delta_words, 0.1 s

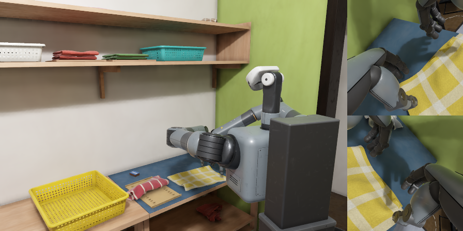R 290 614 1360, -2 100 -2, 62 3 78, 50, tips 17 14 124, 27 80 125, 6 80 124, -16 80 121. L 206 617 1477, -5 100 -2, -94 -5 -34, 50, tips 16 -13 124, 27 -80 125, 6 -80 125, -16 -80 121. Base. Camera 663, 0 20 98, 100 2 0

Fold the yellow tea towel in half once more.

R left 3 down 7 away 1 cw 3 open 1t500500500i500500500m500499501r500500500 L right 4 down 7 cw 2 open 1t500500500i500500500m500500500r500500500 B500500500
